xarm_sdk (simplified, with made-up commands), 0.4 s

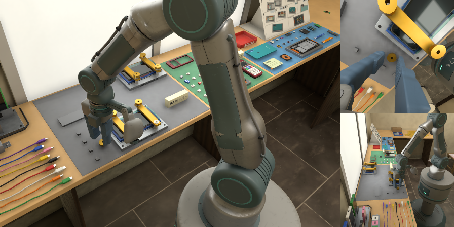R 463 -15 35, 0 0 -100, -100 3 0, 31. Base. Camera 22 474 760, 30 -67 -68, -88 -47 6
arm.set_servo_cartesian([462.6, -14.8, 34.9, 179.8, 0.0, -91.5])
arm.set_gripper_position(297)
base.move(0.0, 0.0, 0.0)

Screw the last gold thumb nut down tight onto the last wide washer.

arm.set_servo_cartesian([464.0, -15.7, 29.8, 179.8, 0.0, -91.6])
